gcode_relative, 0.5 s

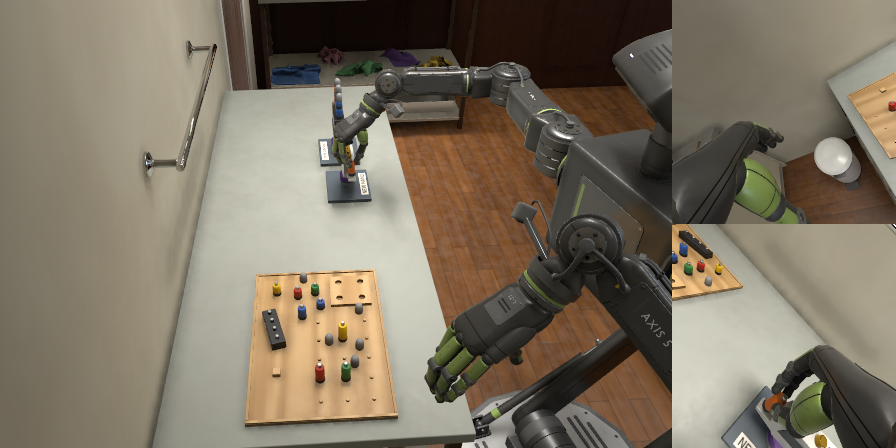R 360 -623 132, 0 1 -100, 100 6 0, 9, tips 14 32 123, 24 54 125, 6 58 125, -10 43 55, -22 41 51. L 456 223 336, 0 0 -100, -100 0 0, 96, tips 15 12 123, 21 -106 124, 4 -106 125, -13 -107 122, -28 -104 102. Base. Camera 758 646 949, -21 -76 -61, -96 28 -1

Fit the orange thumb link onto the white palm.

T1 G91 G1 X-0.1 Y-0.1 Z-3.4 A0.0 B0.0 C0.0 S0.0
T1 M100 (thumb) -0.5 1.2 0.0
